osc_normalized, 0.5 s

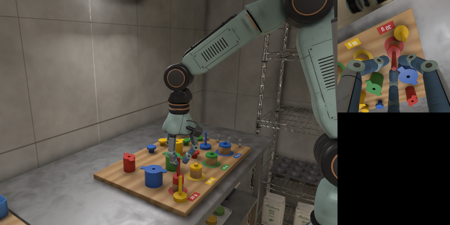R 360 136 129, 0 0 -100, 74 67 0, 21, tips 0 -19 146, 16 9 146, -16 9 146. Base. Camera -92 721 477, 62 -74 -26, -76 -64 0

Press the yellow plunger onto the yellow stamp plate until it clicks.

[-0.125, 0.123, 0.132, -0.004, 0.004, 0.347, 0.69, 0.000, 0.000, 0.000, 0.000, 0.000, 0.000, 0.000, 0.000, 0.000, 0.000, 0.000, 0.000]
